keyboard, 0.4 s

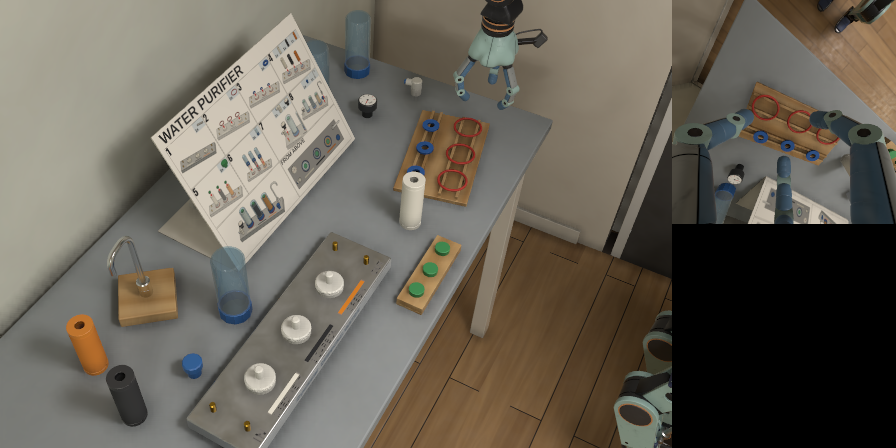R 295 1043 1272, 0 100 -1, -37 0 -93, 71, tips 0 -47 147, 36 20 147, -36 21 147. Base. Camera 1189, 0 75 66, 100 0 0

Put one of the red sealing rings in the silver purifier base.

> a13 f69 w32 q3 x2 thumb 0 -2 1 index 10 7 1 middle -10 6 1
